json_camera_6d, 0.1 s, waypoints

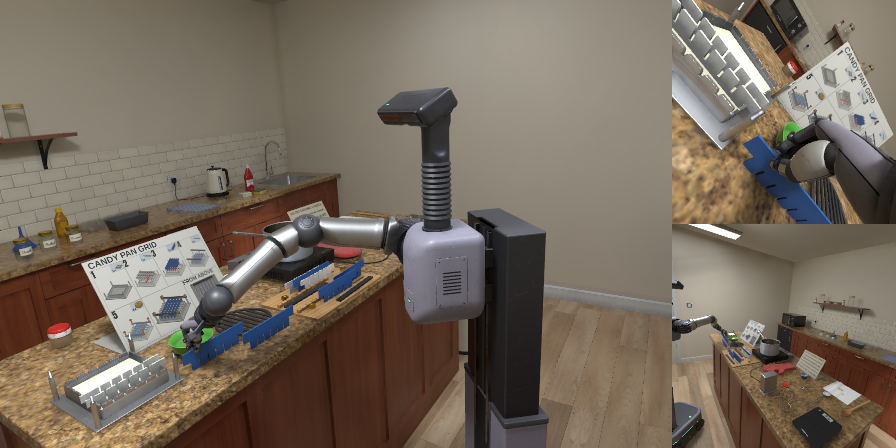R -372 328 1209, -1 92 39, -82 -23 52, 0, tips 12 34 104, 19 44 105, 5 44 105, -8 36 47. Base. Camera 657, -8 -96 -26
{"arm": {"position": [-0.372, 0.328, 1.209], "rotation": [-0.571, 0.312, -0.760, -0.821, -0.232, 0.522], "gripper": 0.000, "thumb": [0.012, 0.034, 0.104], "index": [0.019, 0.044, 0.105], "middle": [0.005, 0.044, 0.105], "ring": [-0.008, 0.036, 0.047]}, "base": [0.000, 0.000, 0.000]}

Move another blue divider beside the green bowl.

{"arm": {"position": [-0.372, 0.330, 1.210], "rotation": [-0.570, 0.313, -0.759, -0.821, -0.233, 0.521], "gripper": 0.000, "thumb": [0.017, 0.064, 0.087], "index": [0.016, 0.029, 0.098], "middle": [0.004, 0.029, 0.095], "ring": [-0.008, 0.036, 0.047]}, "base": [0.000, 0.000, -0.001]}
